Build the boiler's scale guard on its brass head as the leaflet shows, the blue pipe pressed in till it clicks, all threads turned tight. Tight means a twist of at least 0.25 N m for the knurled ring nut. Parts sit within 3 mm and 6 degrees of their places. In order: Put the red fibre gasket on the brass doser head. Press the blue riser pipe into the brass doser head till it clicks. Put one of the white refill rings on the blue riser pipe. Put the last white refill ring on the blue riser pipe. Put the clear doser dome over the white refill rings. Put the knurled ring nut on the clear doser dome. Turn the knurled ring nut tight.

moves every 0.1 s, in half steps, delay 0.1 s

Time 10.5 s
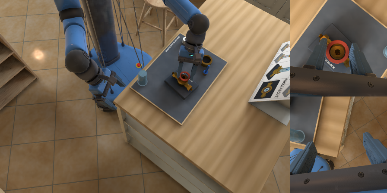C566 R479705336550585485471500404094e428681418 L548714364490586451402500520046e523675465

hold
L499508502
L499516504
L499518504
L500518502
L500518500
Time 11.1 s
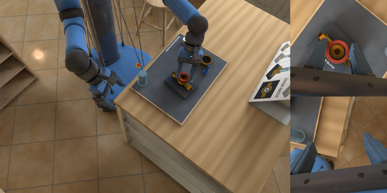C566 R479705336550585485471500404094e428681418 L548718364490586451402500520046e522676466

L500516500
L500510500
hold
hold
hold
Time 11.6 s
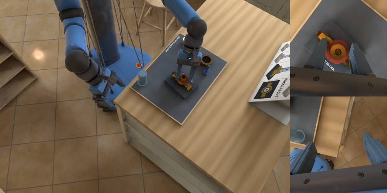C566 R479705336550585485471500404094e428681418 L548720364490586451402500520046e522676467

L500498500500500500516
hold
hold
hold
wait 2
L499490504
